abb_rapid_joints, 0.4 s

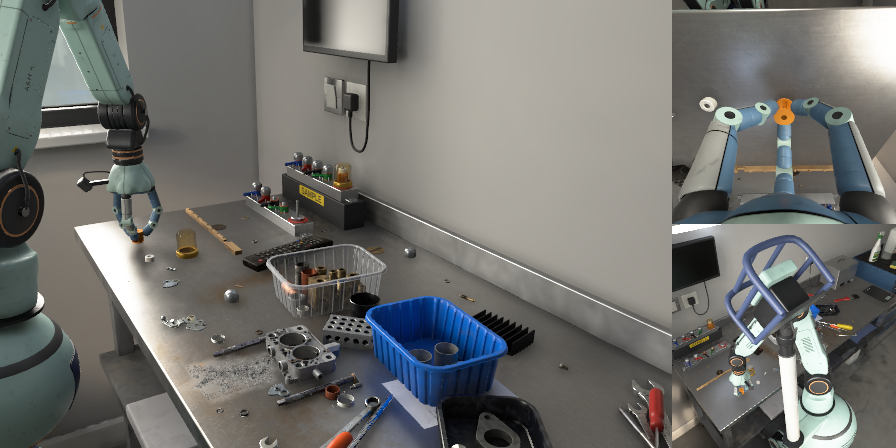R joints -43 8 132 -12 33 -6, 233 233 31, 1 0 -100, 51 86 1, 19, tips 0 -16 147, 15 9 146, -16 10 146. Torso joints 237. Base. Camera -55 -1033 488, 49 80 -34, 85 -52 1
MoveAbsJ [-43.1,7.9,132.2,-12.2,33.1,-6.2], vmax, fine, tool0;
g_MoveTo 18.9;
Set_thumb [0.0,-16.1,146.5];
Set_index [14.9,8.9,146.4];
Set_middle [-16.1,9.6,146.3];
Set_torso [237.2];
Set_base [0.0,0.0,0.0];

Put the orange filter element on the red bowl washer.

MoveAbsJ [-38.7,1.8,123.8,-8.2,46.7,-15.6], vmax, fine, tool0;
g_MoveTo 4.3;
Set_thumb [0.0,-10.5,143.7];
Set_index [7.7,4.1,142.6];
Set_middle [-9.4,6.1,143.3];
Set_base [0.2,0.0,0.0];
